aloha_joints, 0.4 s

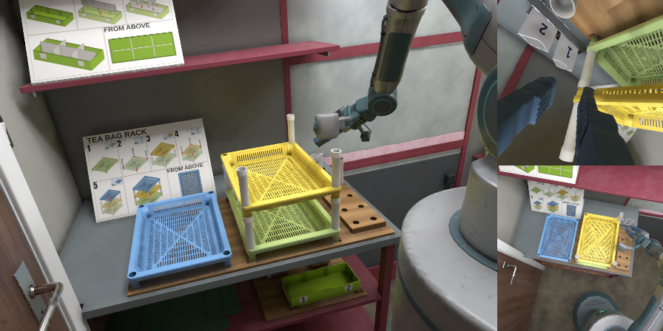R joints 31 55 100 -74 -39 31, 685 -215 201, 72 27 -64, -36 93 -1, 30. Torso joints 409. Base. Camera -104 452 612, 81 -41 -42, -49 -87 -10
[0.536, 0.961, 1.746, -1.291, -0.674, 0.539, 0.33, 0.409, 0.000, 0.000, 0.000]

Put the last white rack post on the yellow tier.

[0.674, 1.037, 1.804, -1.258, -0.742, 0.372, 0.33, 0.409, 0.000, 0.000, 0.000]
